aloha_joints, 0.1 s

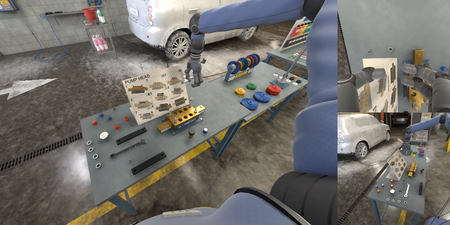R joints 117 42 -128 91 -71 19 -53, 836 -377 181, -1 0 -100, -99 -17 0, 36, tips 0 -30 158, 15 29 160, -15 28 160. Torso joints 719. Base. Head -15 46. Camera 135 -28 695, 67 -18 -73, -26 -97 0
[2.035, 0.725, -2.226, 1.592, -1.231, 0.334, -0.930, 0.24, 0.000, -0.030, 0.158, 0.015, 0.029, 0.160, -0.015, 0.028, 0.160, 0.719, 0.000, 0.000, 0.000, -0.261, 0.805]

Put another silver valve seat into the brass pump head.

[2.010, 0.719, -2.234, 1.535, -1.224, 0.328, -0.941, 0.23, 0.000, -0.030, 0.158, 0.015, 0.029, 0.160, -0.015, 0.028, 0.160, 0.719, 0.000, 0.000, 0.000, -0.261, 0.805]
